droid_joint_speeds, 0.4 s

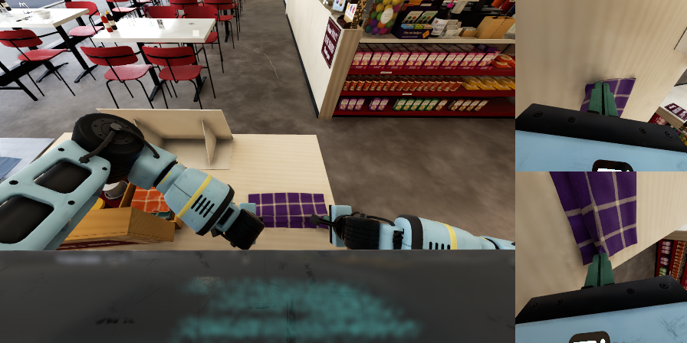R joints 49 56 -84 125 12 -70 -7, 370 -239 26, 54 0 -84, 84 -2 54, 2. L joints 93 6 -130 110 -144 71 36, 374 27 26, 51 -1 -86, 86 -1 51, 2. Torso joints 507. Base. Head 0 52. Camera 103 0 626, 62 0 -78, 0 -100 0

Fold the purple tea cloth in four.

[0.09, 0.00, -0.05, 0.00, 0.15, -0.03, -0.01, 1.00, 0.01, 0.01, 0.02, 0.03, 0.07, -0.02, -0.03, 0.99, -0.001, 0.000, 0.000, 0.000, 0.00, 0.00]
